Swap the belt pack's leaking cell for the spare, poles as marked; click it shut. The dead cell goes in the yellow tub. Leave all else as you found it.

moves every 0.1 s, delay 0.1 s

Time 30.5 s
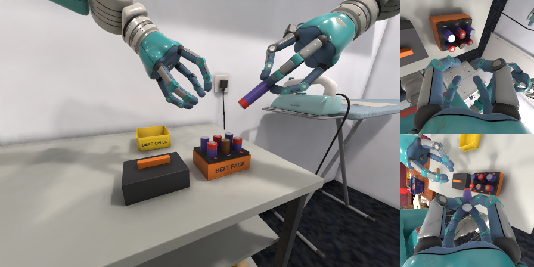C518 R535498321427569506564570468014t500487620i514500620m500514620r487500620e622491272 L501502323564576494529483594038t500526623i526500623m500474623r474500623e402443293 E505518

R513501498498500477500 L514509499503500528500
R513501498498500477500 L513509499503500528500
R513502498498500477500 L514510499502500528500
R512502498498500477500 L515512499502499527500
R511502499498500477500 L515514499502500523500
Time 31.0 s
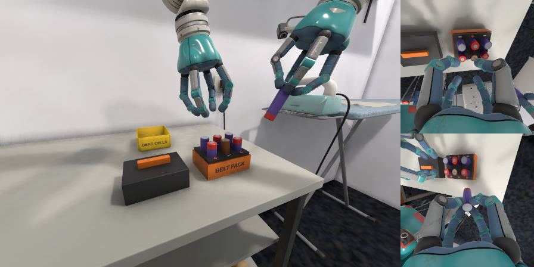C518 R544500320463593503587536466014t500486620i514500620m500514620r487500620e618476278 L507509324517599498534496594038t500526623i526500623m500474623r474500623e435429293 E505518

R510503499498500478500 L517518498501500513500
R508505499499500479500e484478509 L518521498501500504500
R507509499499500484500e491479504 L513517498
R507512498499500491500e498487500 L508510498
R505512498e501496499 L504504498
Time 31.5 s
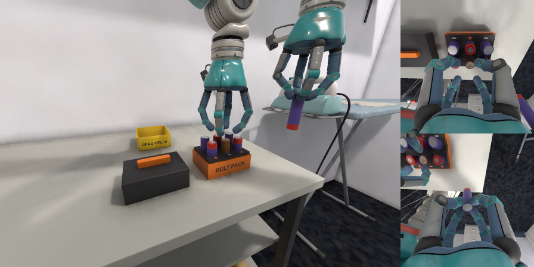C518 R550504320498600500594502466014t500487620i514500620m500514620r487500620e611464283 L515518323500600500534500594038t500526623i526500623m500474623r474500623e455435293 E505518

R502508499500500499500 L501500499500500500500
R500504499
hold
hold
hold
L501502499e503500499
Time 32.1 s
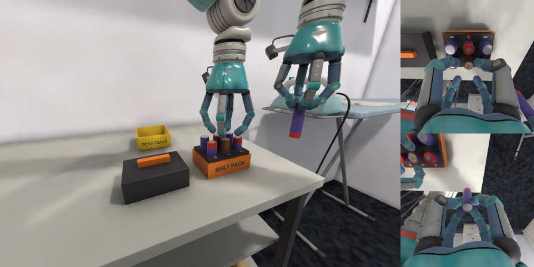C518 R550507320500600499594500466014t500487620i514500620m500514620r487500620e611464282 L516519323500600500534500594038t500526623i526500623m500474623r474500623e456436293 E505518

L502505499e505502500
L502508499e504505501
L501511499e503507502
L500509499
L500504499
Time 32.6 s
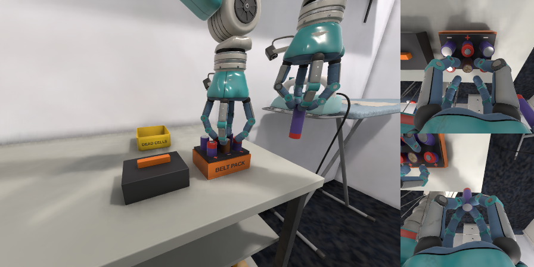C518 R550508320500600499594500466014t500487620i514500620m500514620r487500620e611464282 L516523323500600500534500594038t500526623i526500623m500474623r474500623e458437293 E505518

L500501499
hold
hold
hold
Lt500492500i492500500m500508500r508500500
R499498499 Lt500488500i489500500m500512500r511500500
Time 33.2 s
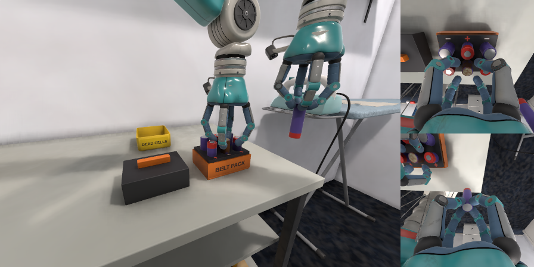C518 R550508320500600499594500466014t500487620i514500620m500514620r487500620e611464282 L516524323500600500534500594038t500526623i526500623m500474623r474500623e458438293 E505518

Li489500500r511500500
Lt500491496i487500495m500513494r513500495
Lt500482488i474500483m500527482r527500483
Lt500484490i478500486m500522486r521500487
Lt500487494i482500490m500517491r516500491
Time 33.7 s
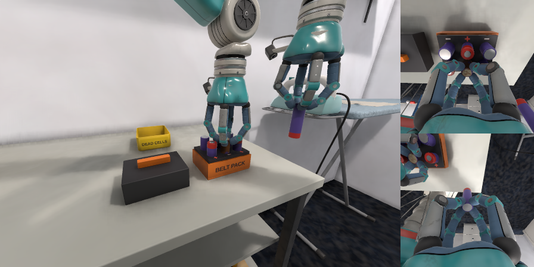C518 R550508320500600499594500466014t500487620i514500620m500514620r487500620e611464282 L516524323500600500534500594015t500514622i515500622m500486621r487500621e458438293 E505518

L500497499t500484491i477500486m500522487r520500487
L500491499t500483490i476500484m500523485r522500486
L500481499i476500485m500523486r521500487
L500467499t500484490i477500485m500522486
L499455500t500483490i476500484m500523485r521500486
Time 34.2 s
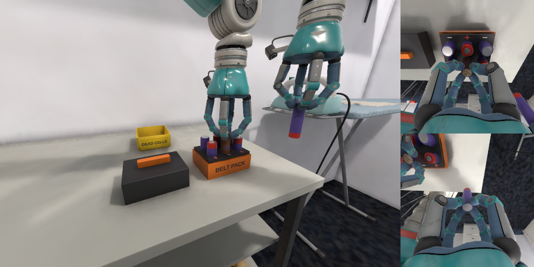C518 R550508320500600499594500466014t500487620i514500620m500514620r487500620e611464282 L516519323500600500534500594015t500514622i515500622m500486622r487500621e458437293 E505518

L491454506t500481488i473500481m500526482r524500483
L482462513t500479487i470500479m500528480r527500481
L470480521t500478485i469500477m500529478r528500479
L460495527r528500480
L456503530m500529479
